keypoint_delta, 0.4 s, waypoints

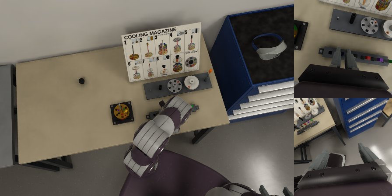R 533 1147 -3, -3 73 68, 99 10 -7, 94. L 86 1333 398, -12 81 57, 98 1 19, 17. Base. Camera 1396, 0 94 33, 100 0 0

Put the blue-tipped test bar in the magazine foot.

R500500499499500501499500501 L499502499502499500502500500 B500500500
